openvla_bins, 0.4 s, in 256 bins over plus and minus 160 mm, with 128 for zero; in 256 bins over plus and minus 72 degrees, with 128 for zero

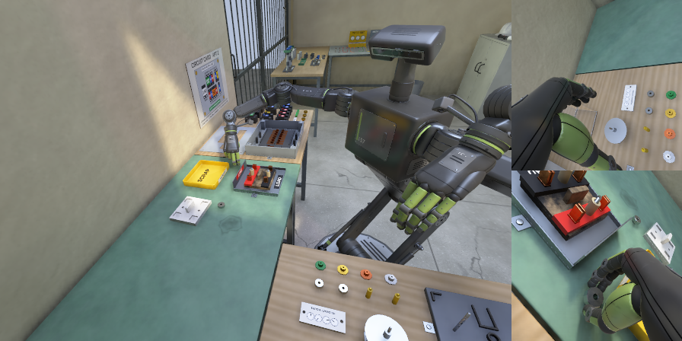R -96 -46 1225, 7 81 58, 4 58 -81, 23, tips 15 27 124, 24 65 125, 6 66 125, -10 43 56, -22 42 51. L 326 77 476, 9 81 58, 93 -27 25, 96, tips 15 12 123, 21 -106 124, 4 -106 125, -13 -107 122, -28 -104 102. Base. Camera 1537, -8 -81 -58

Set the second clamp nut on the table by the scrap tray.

129 128 127 128 128 128 21 128 128 128 128 128 128 128 128 128 128 128 128 128 128 128 128 128 128 128 128 128 255 128 128 128 128 128 128 128 128 128 128 128 128 128 128 128 128 128 128
